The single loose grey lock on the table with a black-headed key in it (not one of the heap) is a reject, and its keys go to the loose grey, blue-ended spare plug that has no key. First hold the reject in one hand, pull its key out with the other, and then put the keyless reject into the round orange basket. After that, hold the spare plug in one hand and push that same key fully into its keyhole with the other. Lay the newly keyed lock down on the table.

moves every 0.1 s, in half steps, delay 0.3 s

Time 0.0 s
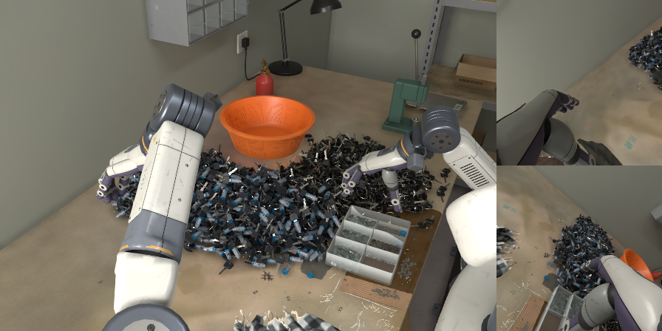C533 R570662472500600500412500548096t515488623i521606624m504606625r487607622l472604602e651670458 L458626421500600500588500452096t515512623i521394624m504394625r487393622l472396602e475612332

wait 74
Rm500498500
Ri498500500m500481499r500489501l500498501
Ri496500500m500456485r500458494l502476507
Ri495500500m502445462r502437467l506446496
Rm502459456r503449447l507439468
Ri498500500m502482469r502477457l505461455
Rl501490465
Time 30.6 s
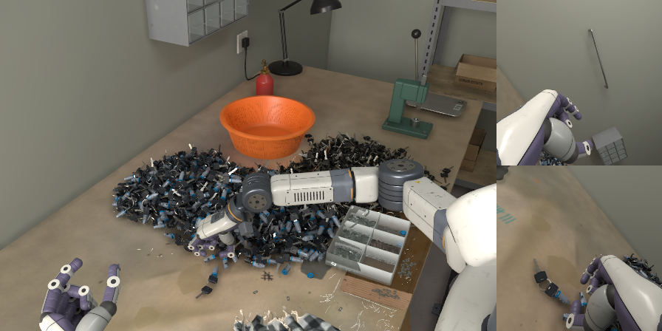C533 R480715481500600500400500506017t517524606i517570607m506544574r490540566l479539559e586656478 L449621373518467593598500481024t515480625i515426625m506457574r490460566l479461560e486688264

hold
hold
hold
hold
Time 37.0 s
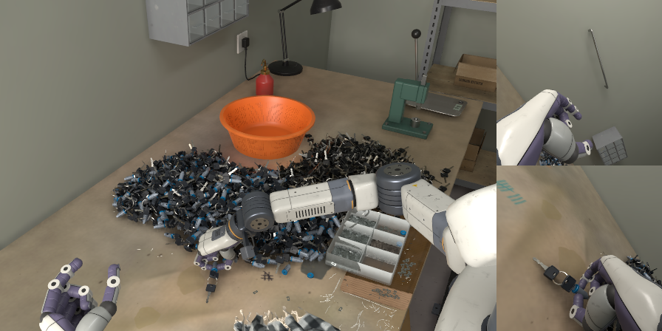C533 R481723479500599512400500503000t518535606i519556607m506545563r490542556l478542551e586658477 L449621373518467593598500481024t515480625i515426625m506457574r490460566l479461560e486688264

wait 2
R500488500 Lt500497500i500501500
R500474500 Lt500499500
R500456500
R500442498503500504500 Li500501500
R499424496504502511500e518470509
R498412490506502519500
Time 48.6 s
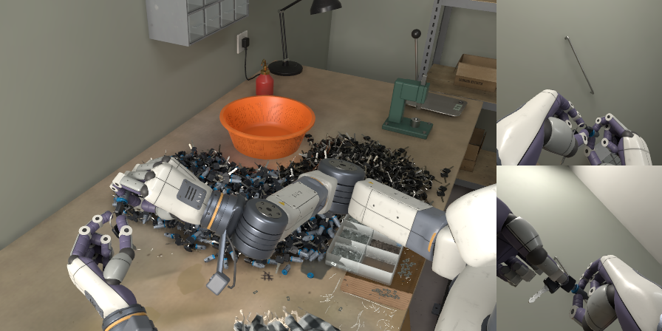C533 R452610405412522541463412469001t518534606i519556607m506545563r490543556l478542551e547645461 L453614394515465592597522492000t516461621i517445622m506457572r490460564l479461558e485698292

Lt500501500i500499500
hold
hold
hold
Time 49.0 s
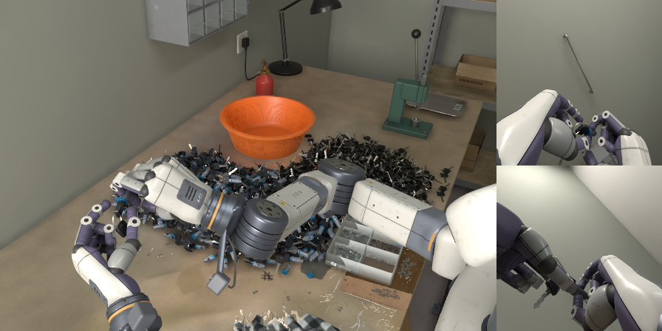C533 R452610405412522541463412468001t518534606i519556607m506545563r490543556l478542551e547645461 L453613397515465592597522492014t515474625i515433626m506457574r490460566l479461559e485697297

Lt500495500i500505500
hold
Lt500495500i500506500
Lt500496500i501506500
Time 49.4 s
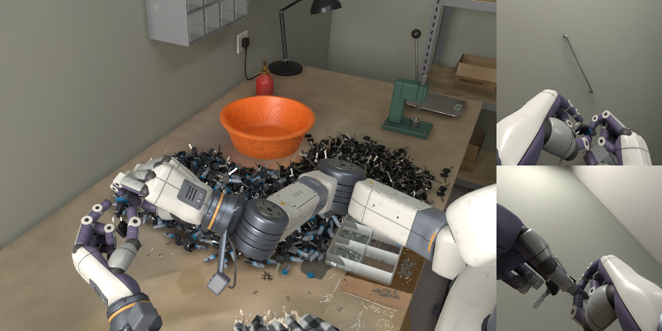C533 R452610405412522541463412468001t518534606i519556607m506545563r490543556l478542551e547645461 L453613397515465592597522492013t515473624i515434626m506457574r490460566l479461559e485697297

Lt500496500i501506500
Lt500496500i501506500
Lt500496500i501506500
Lt500496500i501505499
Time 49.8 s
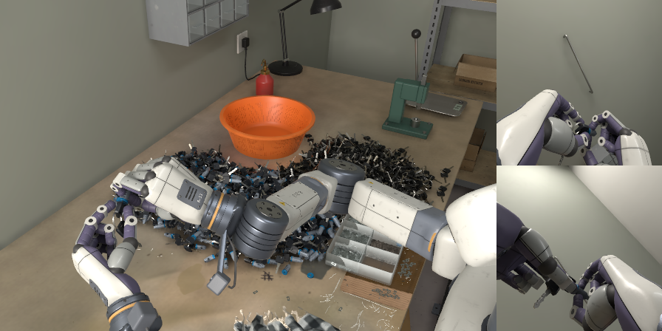C533 R452610405412522541463412468001t518534606i519556607m506545563r490543556l478542551e547645461 L453613397515465592597522492003t515467624i516442626m506457574r490460566l479461559e485697297

Lt500495498i501506497
Lt501484494i502516493m500500497r500500497l500499498
Lt503475489i505525488l500500497
Lt503473488i505526487m500500497r500500497
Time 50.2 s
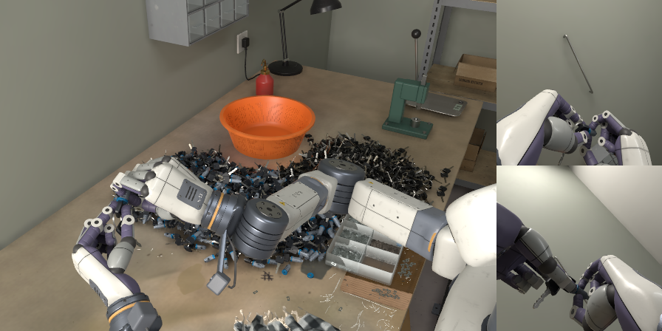C533 R452610405412522541463412468001t518534606i519556607m506545563r490543556l478542551e547645461 L453613397515465592597522492000t515464625i517446626m506457574r490460566l479461559e485697297

Li505526486m500500497r500500497l501500498
Lm500500497r500500497l501499498
Li505526486m500500497r500500497l501499498
Lm500500497r500500497l500500498
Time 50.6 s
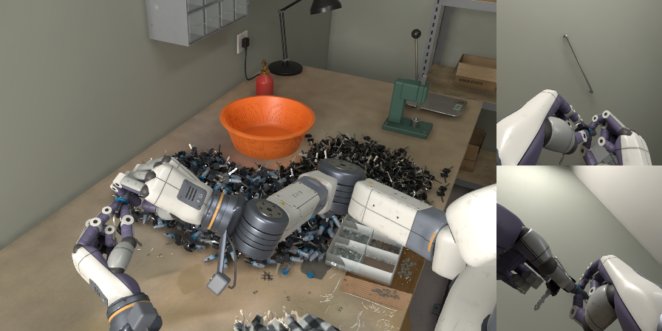C533 R452610405412522541463412468001t518534606i519556607m506545563r490543556l478542551e547645460 L453613397515465592597522492000t515462624i517448625m506456571r490460563l479461557e485697297

hold
Lm500500497r500499497l500500498
hold
Lm500500497l500499498
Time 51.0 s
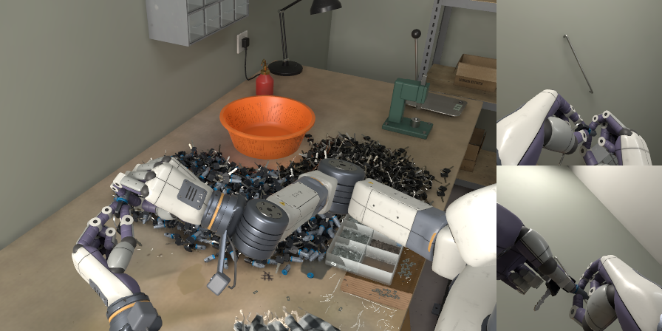C533 R452610405412522541463412468001t518534606i519556607m506545563r490543556l478542551e547645460 L453613397515465592597522492000t515462624i517448625m506456567r490460559l479460554e485697297

hold
Lm500499498r500499499l500499499
L499502496
L498504492
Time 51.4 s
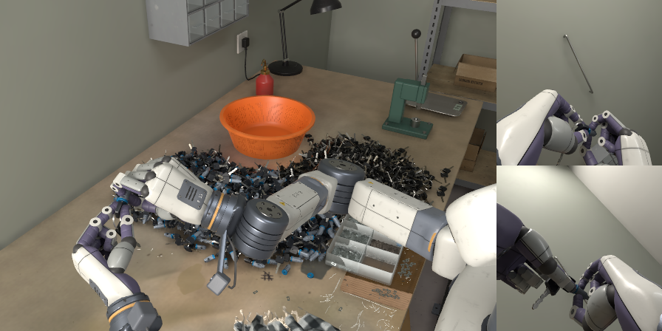C533 R452610405412522541463412468001t518534606i519556607m506545563r490543556l478542551e547645460 L453613397515465592597522492000t515462624i517448625m506456564r490459557l479460552e485697297

L497506486r499499499l500499499
L496508480
L495512476
L495512474
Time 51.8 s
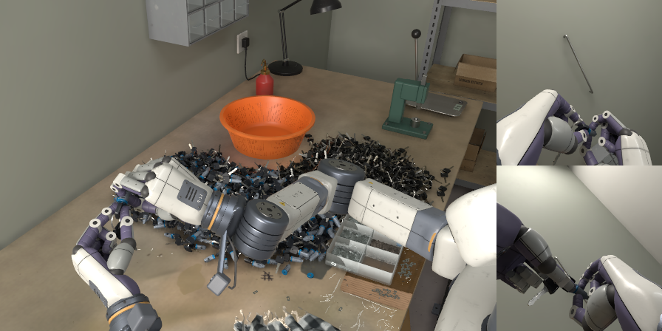C533 R452611405412522541463413468001t518534606i519556607m506545563r490543556l478542551e547646460 L453614396515465592597522492000t515463624i517448625m506455563r490458556l478459551e485697297

L495512474
L495512474
L495512476
L496510478t505473488i505525487r500499500
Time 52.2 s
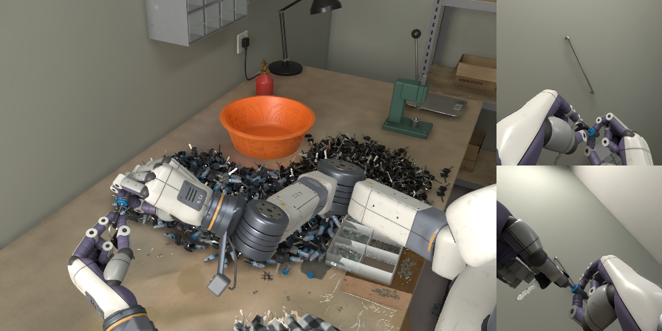C533 R452611405412522541463413468001t518534606i519556607m506545563r490543556l478542551e547646460 L452615392515465592597522492000t515463624i517448625m506455563r490458556l478458550e486698293

L497508484
L498506488
hold
hold
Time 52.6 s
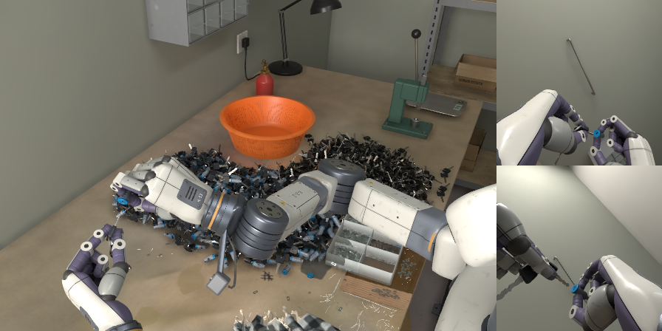C533 R452610405412522541463412468001t518534606i519556607m506545563r490543556l478542551e547645461 L452618388515465592597522492000t513462624i517448625m506455563r490457556l478458550e487699287

hold
hold
Lt508473488
hold
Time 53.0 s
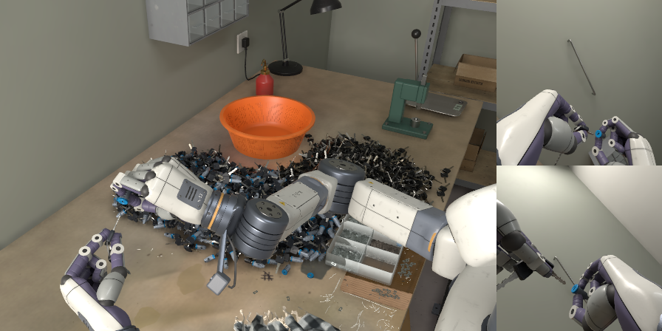C533 R452610405412522541463412468001t518534606i519556607m506545563r490543556l478542551e547645461 L451618387515465592597522492000t513462624i517448625m506455563r490457556l478458550e487699285

hold
hold
hold
hold
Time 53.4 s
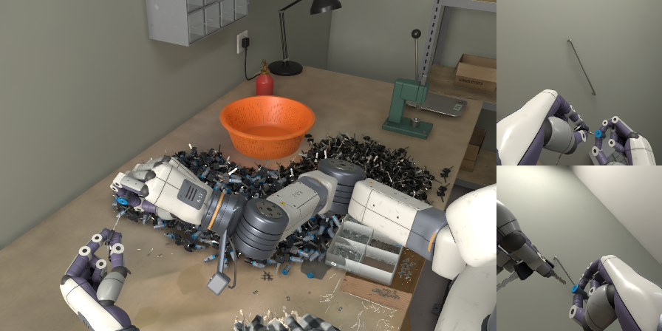C533 R452610405412522541463412468001t518534606i519556607m506545563r490543556l478542551e547645461 L451618387515465592597522492000t514462624i517448625m506455563r490457556l478458550e487699285

hold
hold
hold
hold
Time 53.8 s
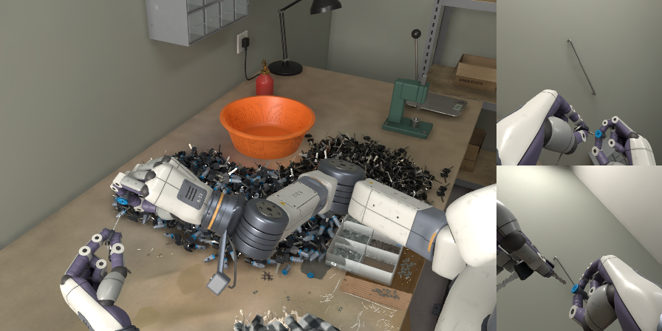C533 R452610405412522541463412468001t518534606i519556607m506545563r490543556l478542551e547645461 L451618387515465592597522492000t514462624i517448625m506455563r490457556l478458550e487699285

hold
hold
hold
hold
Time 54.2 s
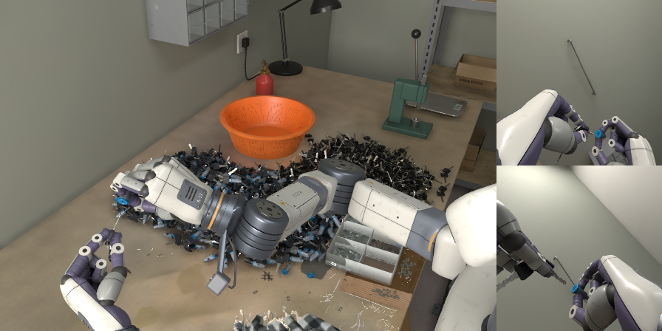C533 R452610405412522541463412468001t518534606i519556607m506545563r490543556l478542551e547645461 L451618387515465592597522492000t514462624i517448625m506455563r490457556l478458550e487699285

Lt509473487
hold
hold
hold
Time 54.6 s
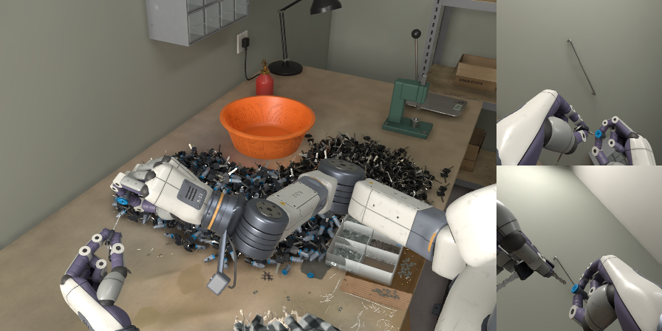C533 R452610405412522541463412468001t518534606i519556607m506545563r490543556l478542551e547645461 L451618387515465592597522492000t514462624i517448625m506455563r490457556l478458550e487699285

hold
hold
hold
hold
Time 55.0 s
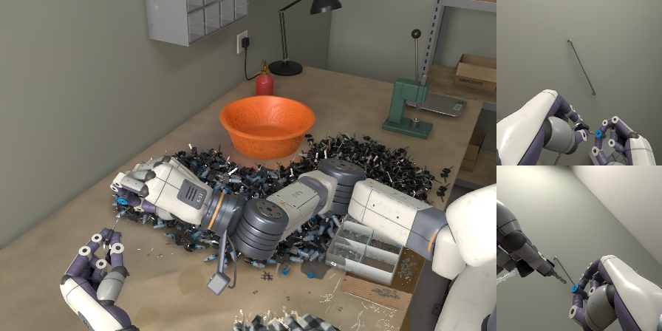C533 R452610405412522541463412468001t518534606i519556607m506545563r490543556l478542551e547645461 L451618387515465592597522492000t515462624i516447625m506455563r490457556l478458550e487699285

hold
hold
Rt502515492i502487492
hold
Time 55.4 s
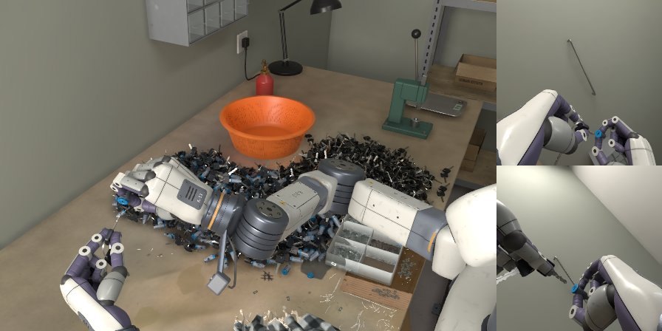C533 R452610405412522541463412468001t518534606i519556607m506545563r490543556l478542551e547645461 L451618387515465592597522492000t516462624i516447625m506455563r490457556l478458550e487699285

hold
hold
hold
Lt506474488
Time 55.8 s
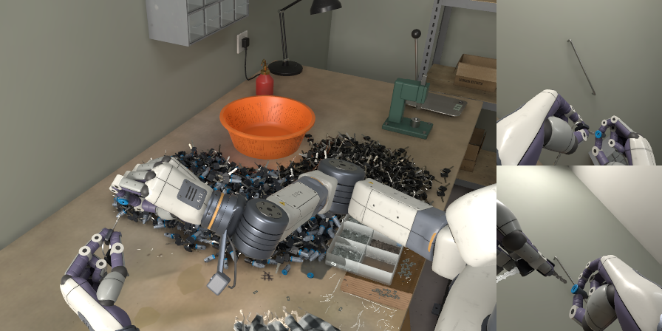C533 R452610405412522541463412468001t518534606i521556607m506545563r490543556l478542551e547645461 L451618387515465592597522492000t516462624i516447625m506455563r490457556l478458550e487699285

hold
hold
hold
hold
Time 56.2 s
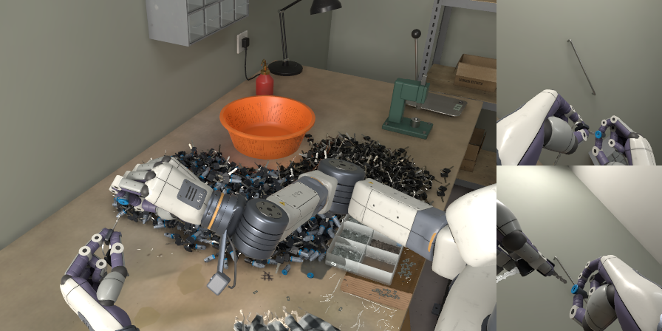C533 R452610405412522541463412468001t518535606i521556607m506545563r490543556l478542551e547645461 L451618387515465592597522492000t516462624i516447625m506455563r490457556l478458550e487699285

hold
hold
hold
hold
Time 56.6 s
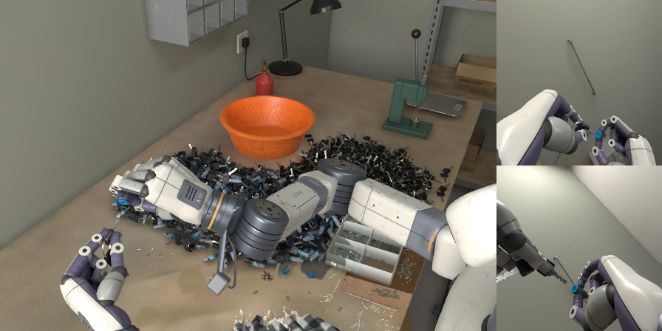C533 R452610405412522541463412468001t518535606i521556607m506545563r490543556l478542551e547645461 L451618387515465592597522492000t516462624i516447625m506455563r490457556l478458550e487699285

hold
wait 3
Rt504515492i501487492
hold
hold
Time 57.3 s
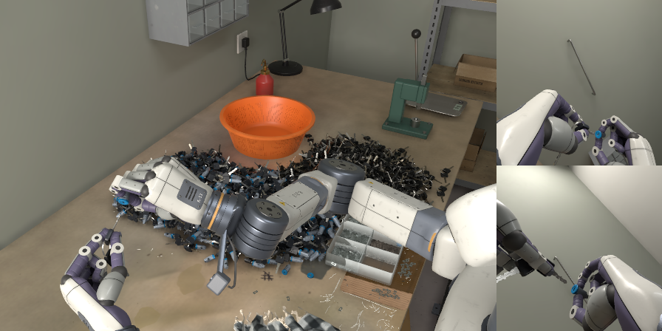C533 R452610405412522541463412468001t518535606i521556607m506545563r490543556l478542551e547645461 L451618387515465592597522492000t516462624i516447625m506455563r490457556l478458550e487699285

hold
hold
hold
hold
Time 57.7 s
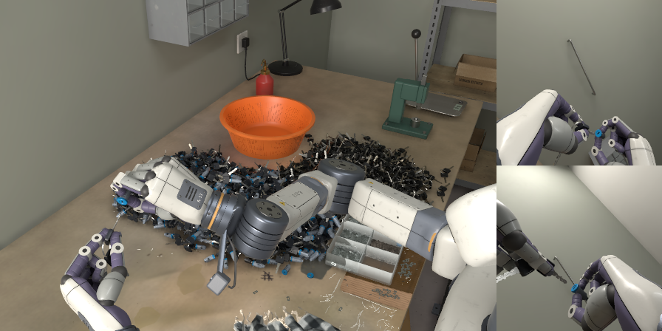C533 R452610405412522541463412468001t520534606i519556607m506545563r490543556l478542551e547645461 L451618387515465592597522492000t516462624i516447625m506455563r490457556l478458550e487699285

hold
hold
hold
hold
